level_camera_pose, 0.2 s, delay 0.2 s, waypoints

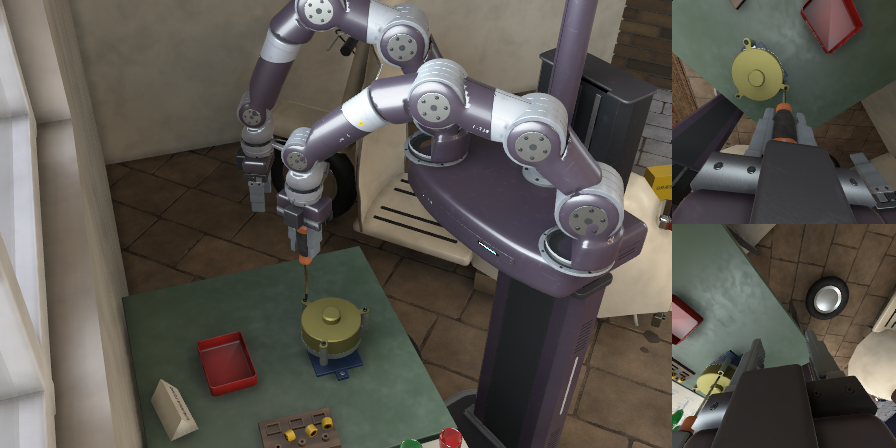R -161 1043 1369, 0 100 0, 12 0 99, 60. L -56 995 1148, 0 100 0, -84 0 54, 30. Base. Camera 1246, 0 63 77, 100 0 0
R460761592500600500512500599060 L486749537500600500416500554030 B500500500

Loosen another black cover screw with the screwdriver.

L486749537500600500452500588020
